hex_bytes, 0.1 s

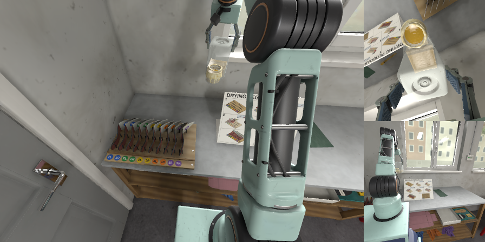R 172 274 680, 12 94 32, -94 1 33, 93. Base. Head 6 49. Camera 759, 0 75 66, 100 0 0

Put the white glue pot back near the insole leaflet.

80080080080080080064D80182B800800800
